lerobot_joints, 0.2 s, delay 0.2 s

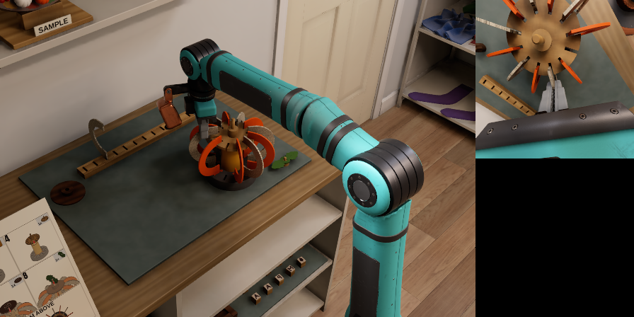R joints -4 3 93 -1 83 -64, 692 40 168, 0 -2 -100, -93 38 -1, 3. Base. Camera -365 741 1176, 60 -46 -65, -59 -81 3
{"j1.pos": -4.1, "j2.pos": 3.3, "j3.pos": 93.2, "j4.pos": -1.3, "j5.pos": 83.2, "j6.pos": -63.6, "grip.pos": 3, "forward.pos": 0.0, "left.pos": 0.0, "turn_left.pos": 0.0}

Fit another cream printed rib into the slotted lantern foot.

{"j1.pos": -4.1, "j2.pos": 3.3, "j3.pos": 94.4, "j4.pos": -1.3, "j5.pos": 82.0, "j6.pos": -63.6, "grip.pos": 0, "forward.pos": -0.1, "left.pos": 0.0, "turn_left.pos": 0.0}
